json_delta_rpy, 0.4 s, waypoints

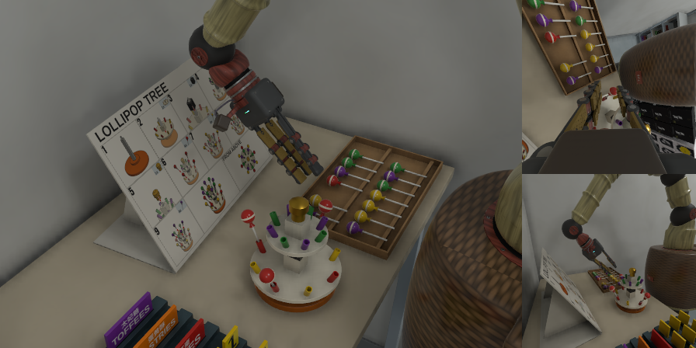R 462 -11 158, -66 -18 -73, -75 16 64, 32. Base. Camera -51 712 788, 53 -61 -59, -76 -65 0

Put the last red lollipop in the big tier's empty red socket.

{"arm": {"position": {"x": 15.9, "y": -31.3, "z": 1.3}, "rotation": {"roll": 17.2, "pitch": -0.6, "yaw": 19.6}}}
